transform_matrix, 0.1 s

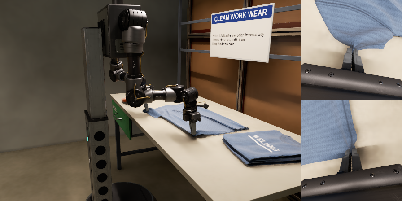R 348 -375 854, 15 0 -99, 1 -100 1, 5. L 252 109 865, 24 0 -97, 1 -100 0, 4. Base. Camera -286 -1445 1340, 33 91 -24, 94 -35 -1
right matrix: 0.989 0.012 0.150 0.348 0.013 -1.000 -0.005 -0.375 0.150 0.007 -0.989 0.854; gripper: 0.005
left matrix: 0.970 0.009 0.244 0.252 0.008 -1.000 0.004 0.109 0.244 -0.002 -0.970 0.865; gripper: 0.004
base: 0.000 0.000 0.000

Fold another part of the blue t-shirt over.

right matrix: 0.989 0.012 0.147 0.351 0.012 -1.000 -0.001 -0.376 0.147 0.003 -0.989 0.857; gripper: 0.006
left matrix: 0.968 0.009 0.250 0.256 0.009 -1.000 0.003 0.109 0.250 0.000 -0.968 0.870; gripper: 0.005
